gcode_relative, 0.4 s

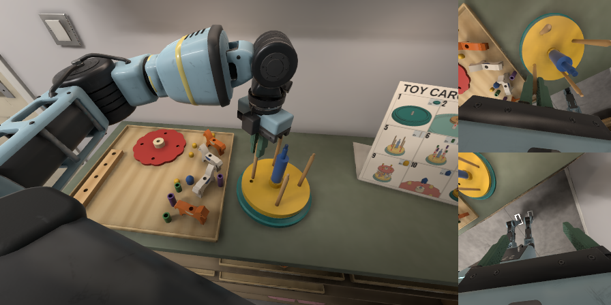R 300 -246 364, 0 0 -100, 0 -100 0, 110. L 495 91 173, -1 0 -100, -49 -87 0, 9. Base. Head 23 46. Camera 175 31 492, 64 27 -72, 39 -92 0

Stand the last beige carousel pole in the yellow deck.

T2 G91 G1 X-2.1 Y1.3 Z-4.0 A0.0 B0.0 C0.0 S0.0
